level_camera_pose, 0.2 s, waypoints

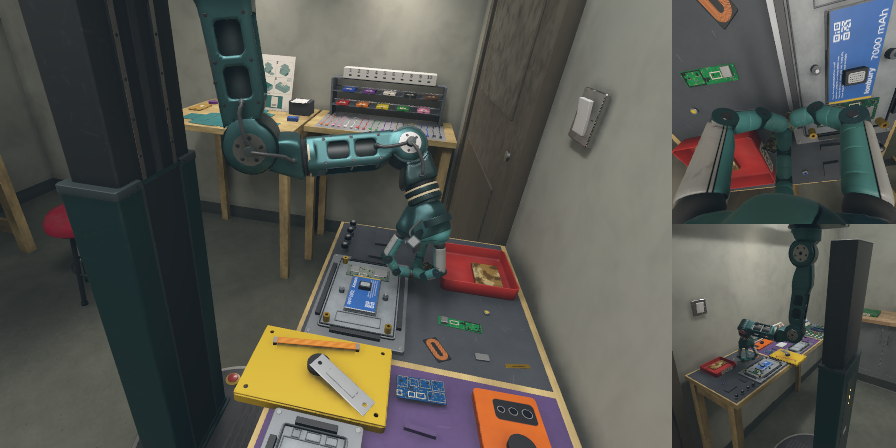R 175 416 573, -1 100 0, -60 0 80, 7, tips 0 -5 134, 14 8 136, -13 7 136. Base. Camera 1305, 3 48 88, 100 -6 0
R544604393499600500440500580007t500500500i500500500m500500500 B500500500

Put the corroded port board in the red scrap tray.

R550604398500600500428500569000i494497496m506497496
